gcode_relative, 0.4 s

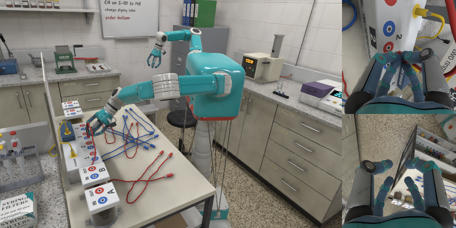R 330 -443 245, 29 0 -96, 1 100 0, 34, tips 0 -24 124, 24 0 123, 0 24 123, -24 0 123. L 624 319 118, 64 28 -72, 10 90 43, 4, tips 0 13 119, 5 0 120, 0 -4 121, -15 0 121. Base. Camera 366 1202 649, -10 -89 -44, -99 10 4

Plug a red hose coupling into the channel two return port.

T1 G91 G1 X0.0 Y0.0 Z0.0 A0.0 B0.0 C0.0 S33.9
T2 G91 G1 X-3.2 Y0.4 Z-15.8 A-0.1 B-0.5 C-0.5 S0.0
